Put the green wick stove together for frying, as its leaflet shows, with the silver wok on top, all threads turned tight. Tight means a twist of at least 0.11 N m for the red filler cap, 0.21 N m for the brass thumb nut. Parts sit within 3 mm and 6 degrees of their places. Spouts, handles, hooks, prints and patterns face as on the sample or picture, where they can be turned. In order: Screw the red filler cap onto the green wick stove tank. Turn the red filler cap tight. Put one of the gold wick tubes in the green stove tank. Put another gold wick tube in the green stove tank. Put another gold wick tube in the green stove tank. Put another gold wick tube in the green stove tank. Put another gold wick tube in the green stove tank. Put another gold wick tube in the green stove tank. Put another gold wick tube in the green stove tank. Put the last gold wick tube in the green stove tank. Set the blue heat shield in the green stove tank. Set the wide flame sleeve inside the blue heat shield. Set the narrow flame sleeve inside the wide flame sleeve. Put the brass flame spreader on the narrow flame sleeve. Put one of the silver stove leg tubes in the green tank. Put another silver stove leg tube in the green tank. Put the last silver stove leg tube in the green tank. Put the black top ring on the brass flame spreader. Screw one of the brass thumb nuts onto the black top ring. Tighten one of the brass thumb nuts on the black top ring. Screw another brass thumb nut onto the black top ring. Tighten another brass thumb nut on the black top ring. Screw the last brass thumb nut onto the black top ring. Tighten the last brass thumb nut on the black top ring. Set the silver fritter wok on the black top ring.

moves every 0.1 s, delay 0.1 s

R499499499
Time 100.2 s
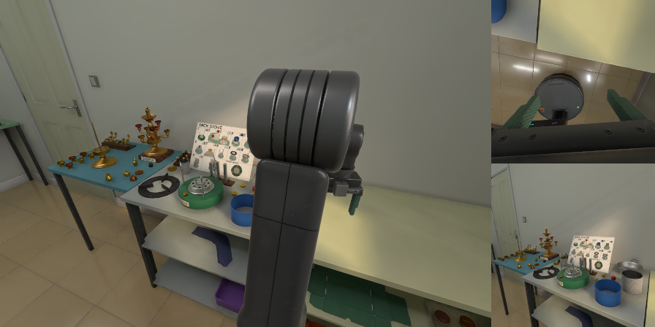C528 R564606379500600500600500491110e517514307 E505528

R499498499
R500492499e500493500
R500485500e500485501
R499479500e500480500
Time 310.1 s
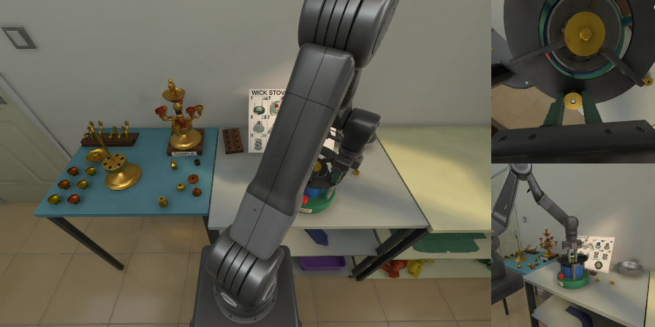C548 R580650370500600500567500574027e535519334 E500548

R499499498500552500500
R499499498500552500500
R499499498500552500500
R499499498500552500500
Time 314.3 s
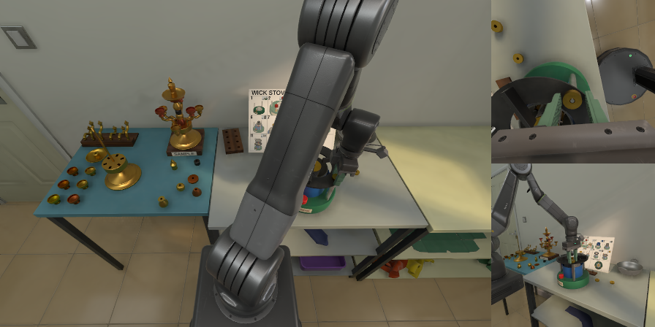C548 R580650369500600500491500400038e534519334 E500548

R499499500500449500500
R499499499500449500500
R499499499500448500500
R499500499500448500500
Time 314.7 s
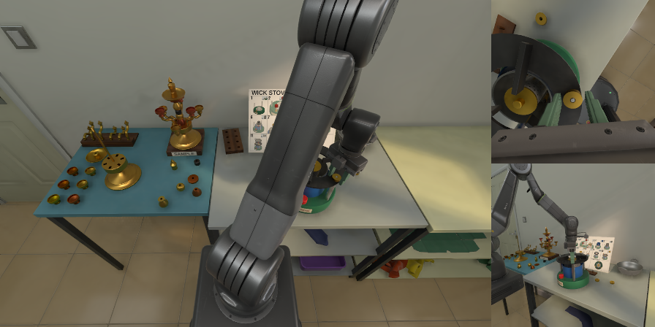C548 R580650369500600500563500423038e534519334 E500548

R499500499500448500500
R499499499500448500500
R499499499500448500500
R499499500500448500500
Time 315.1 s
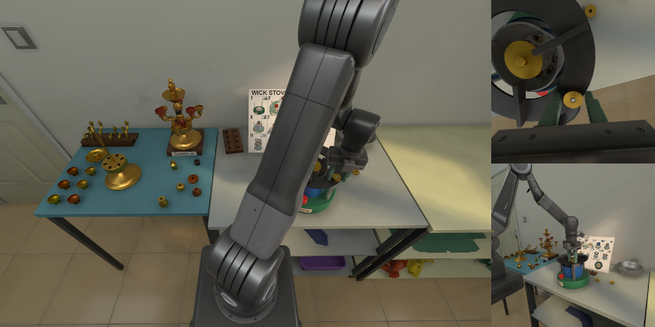C548 R580650369500600500600500491038e534519334 E500548

R499499500500448500500
R499499499500448500500
R499500499500449500500
R499500499500449500500
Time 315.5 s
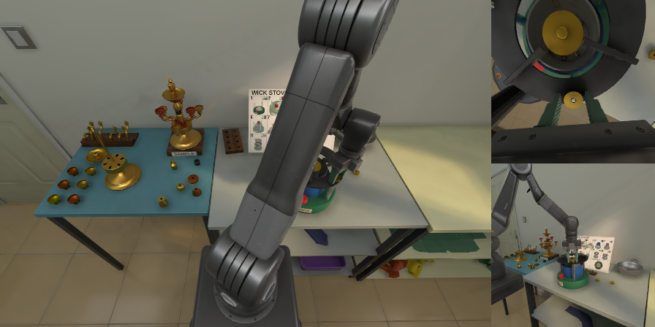C548 R580650370500600500577501564038e534519334 E500548

R499499499501448500500
R499499499501448500500
R499499499500448500500
R499499499500448499500
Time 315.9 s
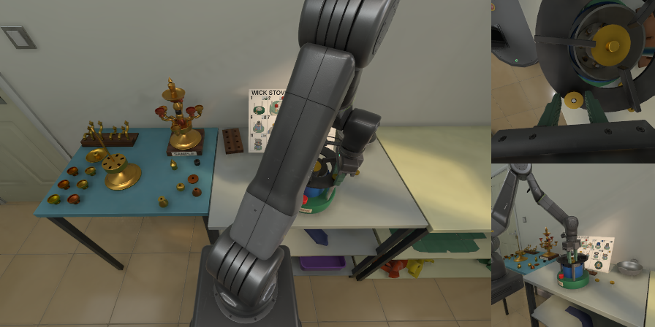C548 R580650369499600500510500600038e535519334 E500548

R499499500500460500500
R499499499500481500500
hold
hold
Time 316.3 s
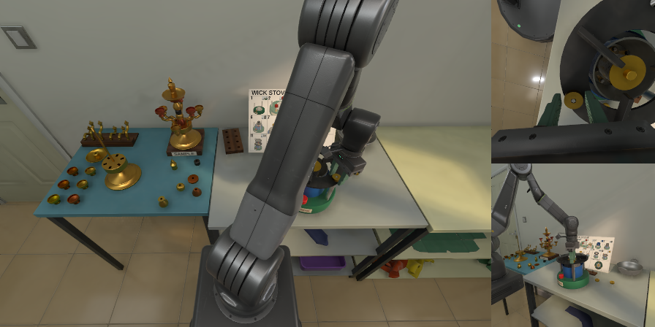C548 R580650369500600500464500593038e534519334 E500548

R499499500500500500496
hold
hold
R499500499500500500496
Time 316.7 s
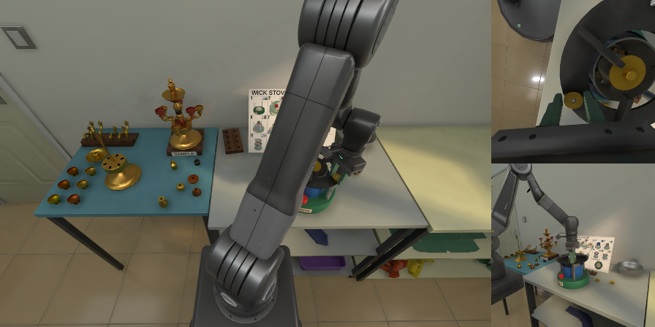C548 R580650370500600500464500593034e534519334 E500548

hold
R499499499501500500496
R499499499
R499499498500500500496
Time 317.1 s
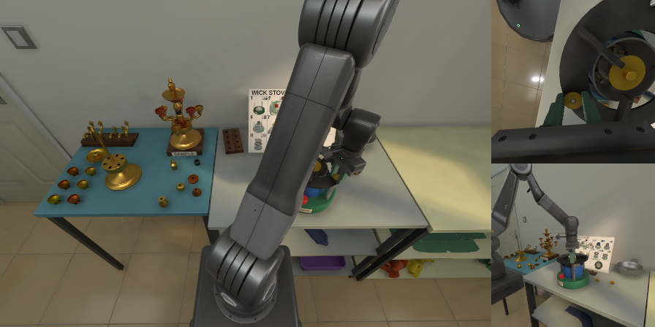C548 R580650370500600500464500593028e534519334 E500548

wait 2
R499499499500512500500
R499499499500533500500
R499499499500547500500
R499499498500551500500
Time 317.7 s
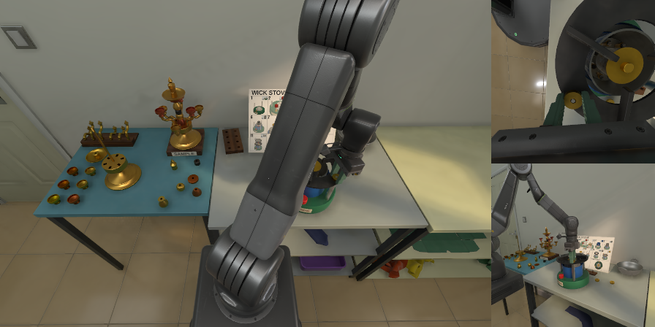C548 R580650370500600500486500599027e534519334 E500548

R499499498499552500500
R499499498499552500500
R499499498500552500500
R499499498500552500500
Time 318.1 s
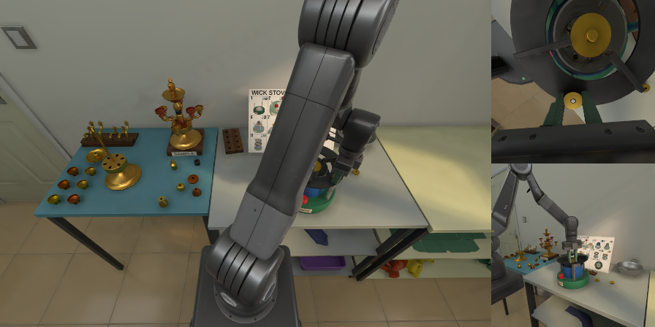C548 R580650370500600500560500580027e534519334 E500548

R499499498500552500500
R499499498500552500500
R499499498500552500500
R499499498500552500500
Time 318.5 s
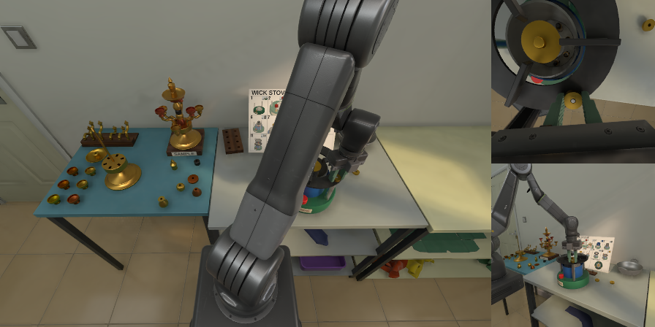C548 R580650370500600500599500515027e534519334 E500548

R499499498500552500500
R499499498500552500500
R499499498500552500500
R499499498500551500500
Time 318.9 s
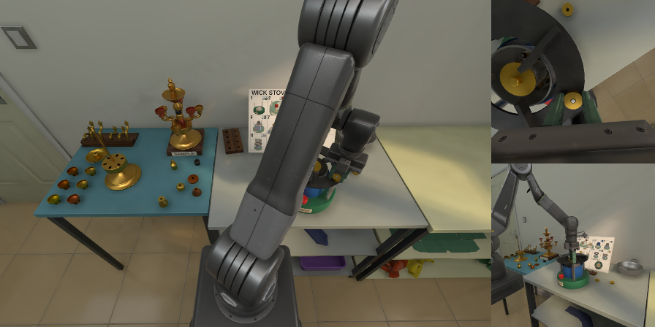C548 R580650370500600500580500440027e534519334 E500548

R499499498500551500500
R499499498500552500500
R499498498500552500500
R499498498500552500500
